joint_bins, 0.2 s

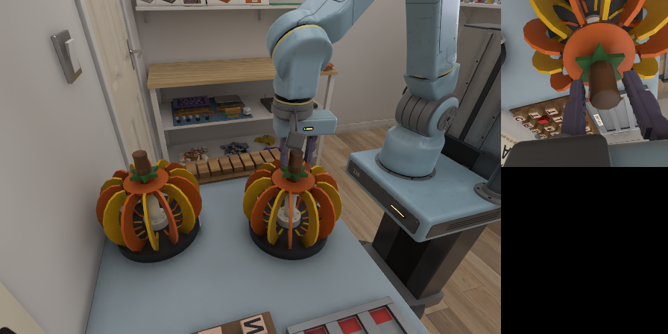R joints -10 22 7 105 -20 62 100, 515 126 1041, 1 0 -100, -99 14 -1, 37. Torso joints 524. Camera 705 519 1311, -24 -79 -56, -96 28 1

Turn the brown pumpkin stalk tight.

138 129 145 127 120 129 55 130 128
